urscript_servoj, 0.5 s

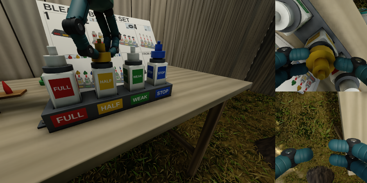R joints 106 91 -40 125 122 -109 49, 358 -260 254, 1 1 -100, 94 34 1, 20, tips 0 -19 129, 12 18 131, -12 18 131. L joints 127 59 -85 119 -74 81 -107, 409 76 124, -1 0 -100, -98 22 1, 31, tips 0 25 129, 12 -23 130, -12 -24 130. Torso joints 389. Base. Head 0 25. Camera 188 0 147, 91 0 -42, 0 -100 0
servoj([1.8566, 1.5806, -0.7057, 2.1867, 2.1210, -1.9092, 0.8574]) # right
rq_move(214) # right
set_thumb([0.000, -0.019, 0.129]) # right
set_index([0.012, 0.018, 0.131]) # right
set_middle([-0.012, 0.018, 0.131]) # right
servoj([2.2176, 1.0243, -1.4816, 2.0725, -1.2887, 1.4208, -1.8604]) # left
rq_move(192) # left
set_thumb([0.000, 0.025, 0.129]) # left
set_index([0.012, -0.023, 0.130]) # left
set_middle([-0.012, -0.024, 0.130]) # left
set_torso([0.389])
set_base([0.000, 0.000, 0.0000])
set_head([-0.0007, 0.4285])

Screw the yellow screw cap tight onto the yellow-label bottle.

set_thumb([0.000, -0.019, 0.130]) # right
servoj([2.2190, 1.0218, -1.4833, 2.0737, -1.2882, 1.4197, -2.0718]) # left
rq_move(223) # left
set_thumb([0.000, 0.002, 0.115]) # left
set_index([0.012, -0.005, 0.121]) # left
set_middle([-0.012, -0.004, 0.120]) # left
